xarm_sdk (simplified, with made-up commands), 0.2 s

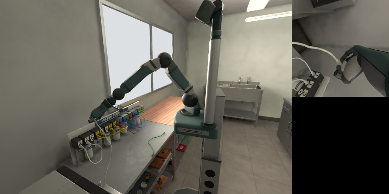R 612 379 415, 65 -14 -75, 22 97 1, 1, tips 20 36 106, 20 59 107, 7 45 62. Base. Camera -6 1002 768, 37 -90 -25, -93 -37 -4
arm.set_servo_cartesian([611.6, 379.1, 415.2, 179.6, 41.4, 166.8])
arm.set_gripper_position(10)
arm.move_thumb(19.8, 35.5, 106.2)
arm.move_index(19.8, 58.5, 106.5)
arm.move_middle(6.7, 44.9, 62.1)
base.move(0.0, 0.0, 0.0)

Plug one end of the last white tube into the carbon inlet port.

arm.set_servo_cartesian([618.9, 345.8, 380.0, 178.4, 41.3, 163.0])
arm.set_gripper_position(1)
arm.move_thumb(21.3, 53.0, 95.7)
arm.move_index(21.8, 42.0, 96.0)
arm.move_middle(6.6, 45.5, 61.5)
